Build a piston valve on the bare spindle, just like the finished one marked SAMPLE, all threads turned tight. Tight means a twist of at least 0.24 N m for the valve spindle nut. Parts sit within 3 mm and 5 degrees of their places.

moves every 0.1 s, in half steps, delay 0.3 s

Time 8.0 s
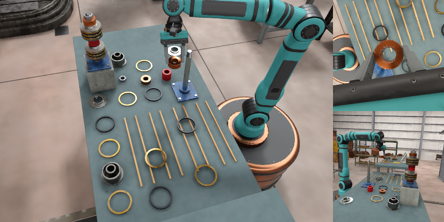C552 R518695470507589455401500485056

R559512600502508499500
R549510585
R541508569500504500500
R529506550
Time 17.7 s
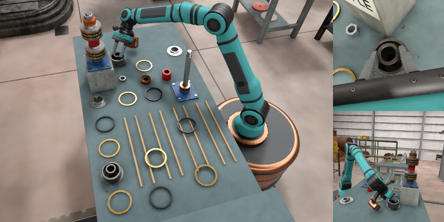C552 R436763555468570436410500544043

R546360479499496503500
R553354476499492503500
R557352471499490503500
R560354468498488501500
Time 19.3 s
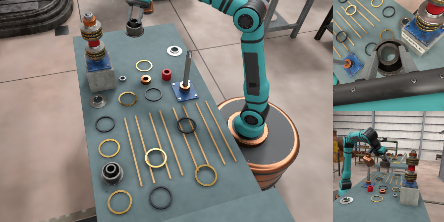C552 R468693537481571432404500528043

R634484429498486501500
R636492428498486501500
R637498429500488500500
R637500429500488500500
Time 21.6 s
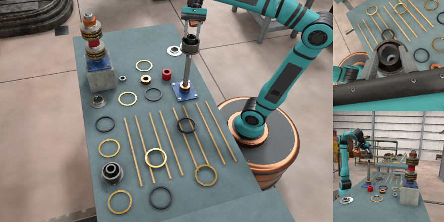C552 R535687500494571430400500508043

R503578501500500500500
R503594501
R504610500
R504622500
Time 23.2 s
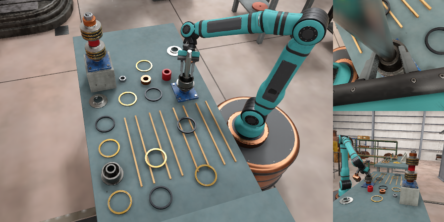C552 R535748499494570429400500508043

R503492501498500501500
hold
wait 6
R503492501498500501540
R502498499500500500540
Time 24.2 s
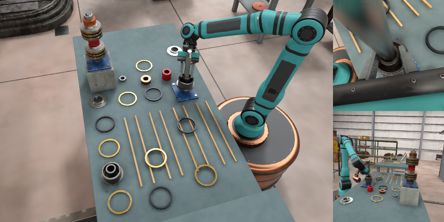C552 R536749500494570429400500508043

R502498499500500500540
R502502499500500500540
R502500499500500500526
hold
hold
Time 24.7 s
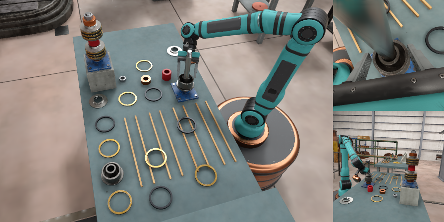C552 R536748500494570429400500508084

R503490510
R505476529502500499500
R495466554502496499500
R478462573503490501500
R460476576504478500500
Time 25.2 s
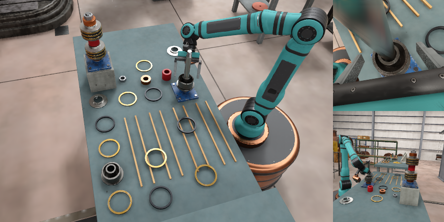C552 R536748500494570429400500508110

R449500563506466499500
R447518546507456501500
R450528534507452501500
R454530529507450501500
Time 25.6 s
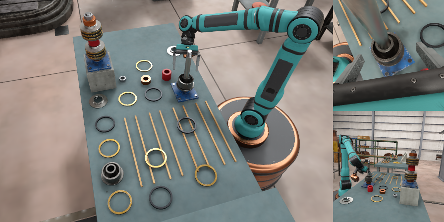C552 R533743510497571429400500504110

R455530527507450501500
R455530527508450503500
R454530529508450503500
R453528530507450505500
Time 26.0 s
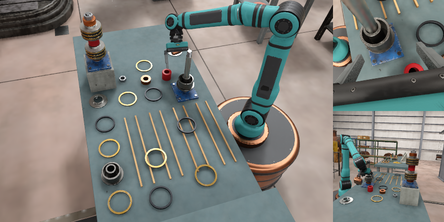C552 R525747517514574434402500479110

R453528532507450505500
R454526534507448505500
R453524537507450505500
R452522538507450505500
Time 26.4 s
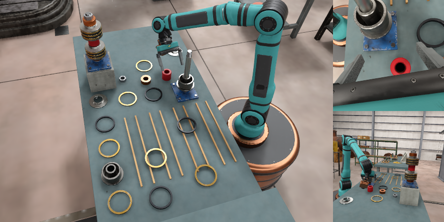C552 R517752522530577443412500453110

R452522538505450506500
R452522538505450506500
R450522538505450506500
R450522538505450506500
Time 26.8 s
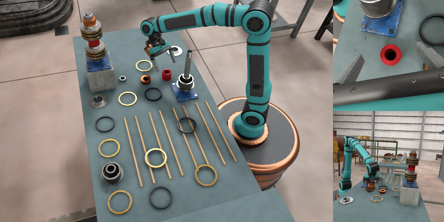C552 R509757527542579456428500430110

R451520540504450507500
R450520538504448507500
R448522539502448508500
R446522540502450508500
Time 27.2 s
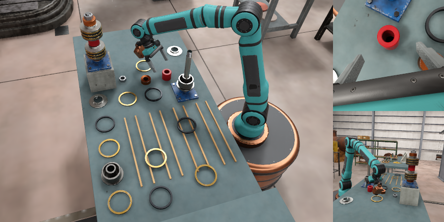C552 R501761534550582471450500413110

R446522540502452508500
R444522539502456508500
R441524538502460508500
R443524538501468506500
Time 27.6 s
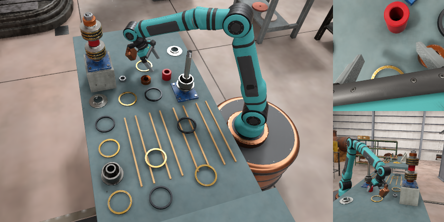C552 R493764540552584487477499403110

R446522536502478504500
R460514527
R477508516501494502500
hold
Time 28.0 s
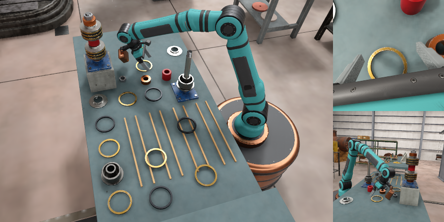C552 R483768547551586499499499400110

hold
hold
R502500499
R501508497
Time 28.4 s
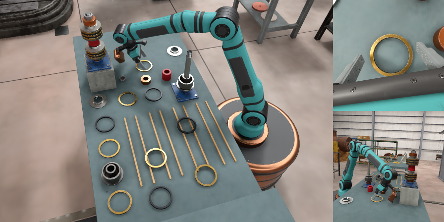C552 R478771550550587502505500400110

R500516496
R499524494
R500526496
R501518497
R502508499500500500500
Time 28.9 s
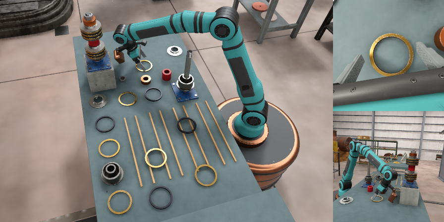C552 R478772550550587502505500400110

hold
hold
hold
R502496499500500500475
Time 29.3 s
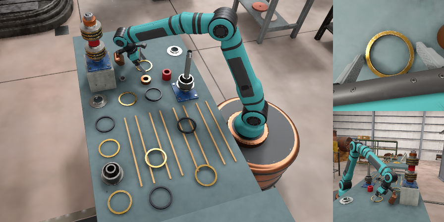C552 R478776550550587502505500400110

hold
hold
hold
hold
hold
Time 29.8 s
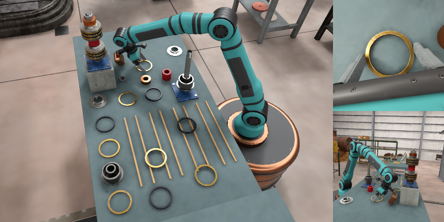C552 R478776550550587502505500400099

R502484499
R504458498
R508426494500496500500
R516396487501492502500
R524376481501482502500
R531364478501472502500
R534360474500464504500
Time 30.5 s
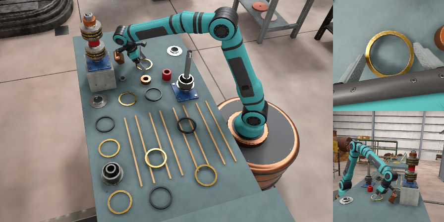C552 R478771550550587502505500400099

R534360474500456504500
R536362473498454505500
R538362474499452503500
R539362471498450501500
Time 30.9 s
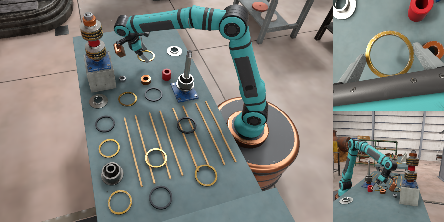C552 R482751547548587509518500402099

R541362471500450500500
R544364467502450499500
R547366465503452496500
R552372461506452495500
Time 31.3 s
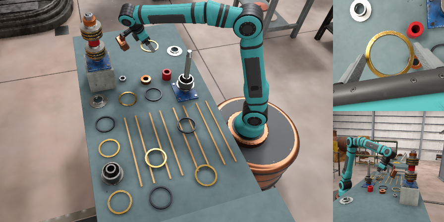C552 R487730543542589520543500410099

R558380455507452492500
R570400447511452490500
R582428437513454489500
R592456429515454490500
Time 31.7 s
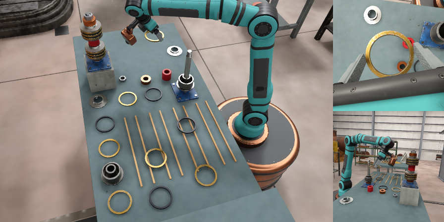C552 R494709537536588532566500425099

R597474425517456489500
R598486424520456490500
R598490424521458489500
R599494421522460491500
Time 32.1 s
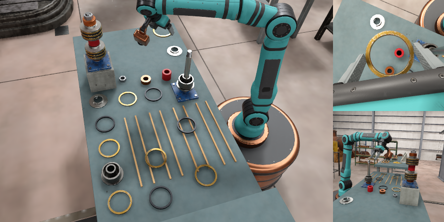C552 R506696528530583546584500445099

R605498419519466493500
R598518422515474495500
R582548437508484498500
R556584456
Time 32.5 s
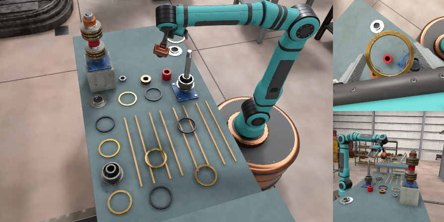C552 R521694516522576562594500467099

R532614475502498499500
R514634488
R506642495
R504638498498500501500
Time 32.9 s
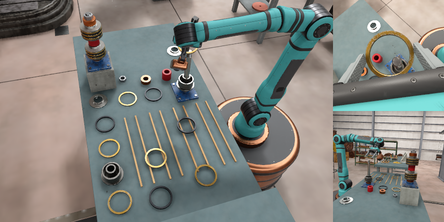C552 R534700505515570569598501479099

R503630501
R503618501
R503608501
R502592499
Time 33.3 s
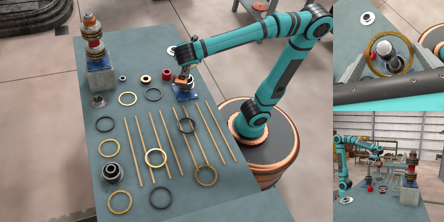C552 R536722503516570570598500478099

R502574499
R502556499
R502538499
R502524499
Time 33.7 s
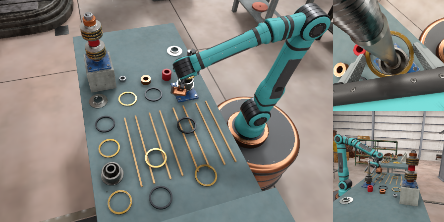C552 R536741503515570570598500478099

R502514499
R503508501
hold
hold
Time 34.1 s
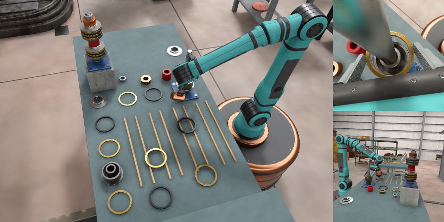C552 R536749503515570569598500479099

hold
R502500495
R504502489
R503512487
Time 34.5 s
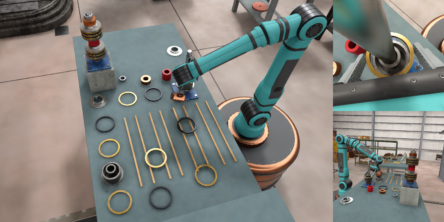C552 R536750503515571569598500479099

R503524492
R501534497
R500542500
R500542500
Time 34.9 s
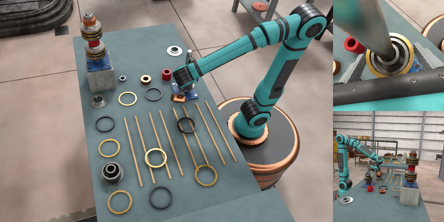C552 R536751502515570569598500479099

R503538501
R503526501
hold
hold
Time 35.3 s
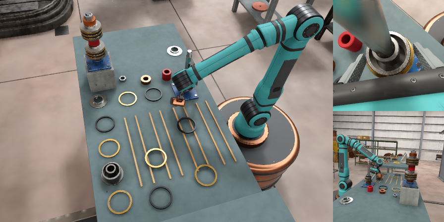C552 R536758502515570569598500478099

hold
R502498499500500500500
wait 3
R501498502500500500511
hold
hold
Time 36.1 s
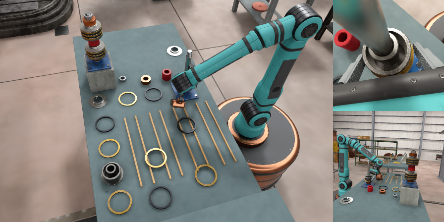C552 R536760502515570570598500479099

hold
R501492493
R496476475498500501500
R488462453
R473454428496502502500
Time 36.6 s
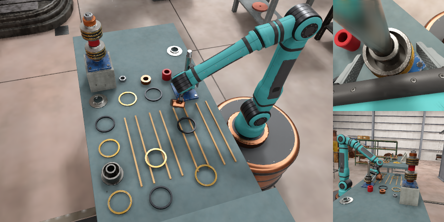C552 R536760502515570570598500479110

R454466416493506504500
R427500416487514504500
R405532427482520504500
R386554447479522506500
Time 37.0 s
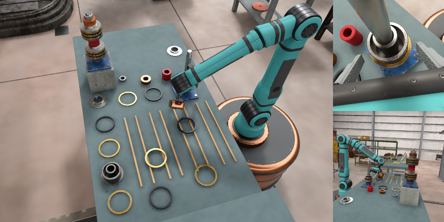C552 R533755494515571569598500478110

R377558474477524507500
R378554507476524510500
R385546533478522509500
R401538552480520510500
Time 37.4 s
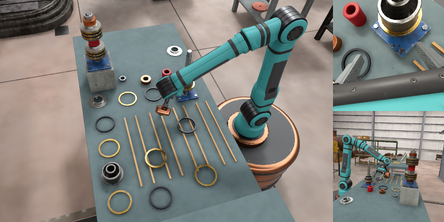C552 R518759483519577560595500469110

R419530556486514507500
R437522554489510505500
R456516542
R475508526
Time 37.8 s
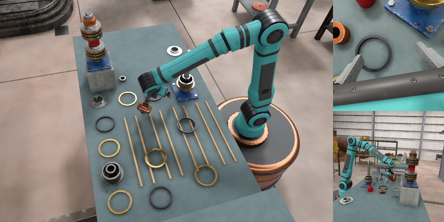C552 R500767487523585548590500457110

hold
hold
R501498502
hold
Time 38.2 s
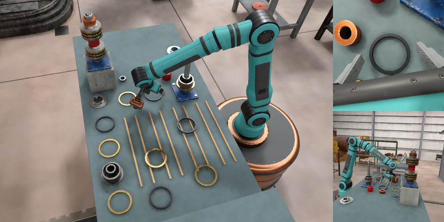C552 R493769494523587544589500454110

hold
R502504499
R502510499
R504518500
R503520501
R503522501
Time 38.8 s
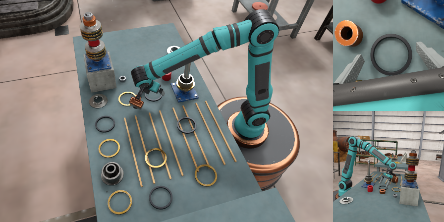C552 R493770494523587544589500454110

R502522499
R502516499
hold
R502502499
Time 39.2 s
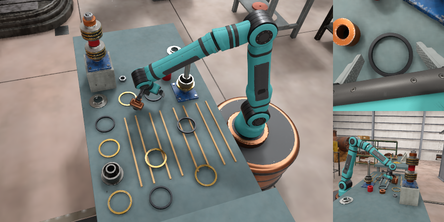C552 R493773494523587544589500454110

hold
hold
hold
R502498499500500500472
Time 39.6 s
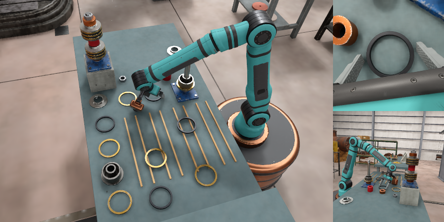C552 R493775494523587544589500454110

hold
hold
hold
hold
hold
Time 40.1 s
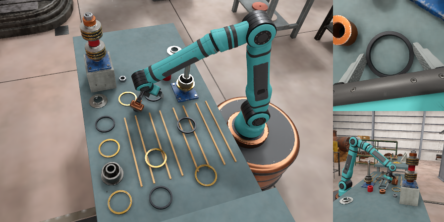C552 R493775494523587544589500454097

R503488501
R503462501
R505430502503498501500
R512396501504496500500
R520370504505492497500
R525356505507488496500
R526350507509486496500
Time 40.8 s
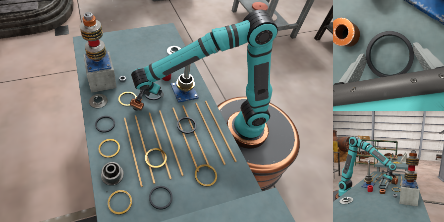C552 R493771495523587544589500455097

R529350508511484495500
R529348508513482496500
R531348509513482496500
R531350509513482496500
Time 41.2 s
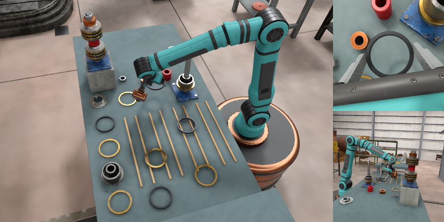C552 R496751495521585548592500460097

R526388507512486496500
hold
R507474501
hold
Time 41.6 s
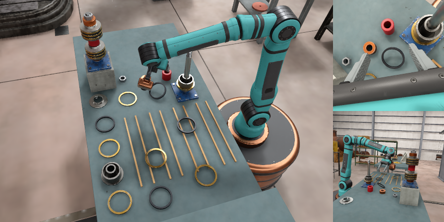C552 R501727496518581556595501469082

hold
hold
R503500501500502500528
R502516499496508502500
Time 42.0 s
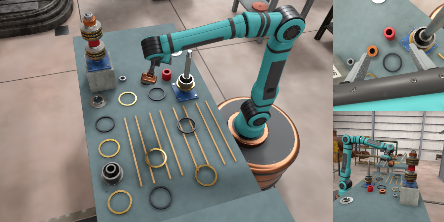C552 R502719497516579559596500473082

R500532500494516501500
R502542499490528503500
R502542499488536504500
R503536496487544506500
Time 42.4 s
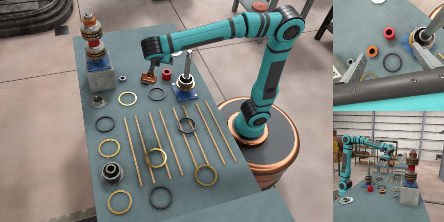C552 R502719497517579559596500472107

R504532496486546507500
R502530495487548509500
R502530495487550509500
R502528495489550510500
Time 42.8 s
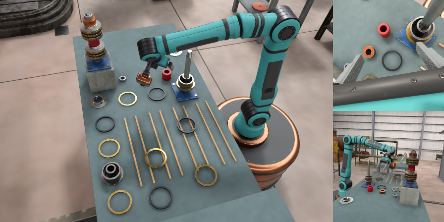C552 R502726497525583550590500455110

R502528495491550509500
R502528495491550509500
R500528496493550508500
R500530496493550508500
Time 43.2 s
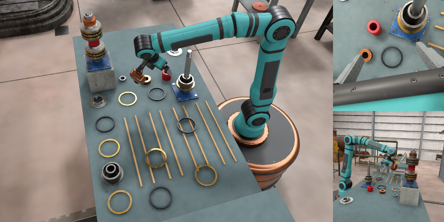C552 R502731496532587536574500433110

R500528496495550507500
R500528496495550507500
R500528496497550508500
R500528496498552505500
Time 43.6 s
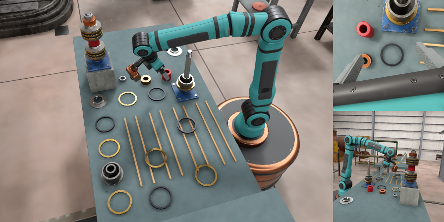C552 R502736495537590523553500415110

R500528496500552504500
R497528495500552504500
R497530495500550504500
R498528496499550503500
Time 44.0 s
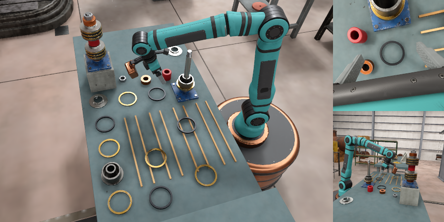C552 R502741495538592511527500404110

R500528496499550503500
R498528496500552500500
R498528496500552500500
R498528496500552500500
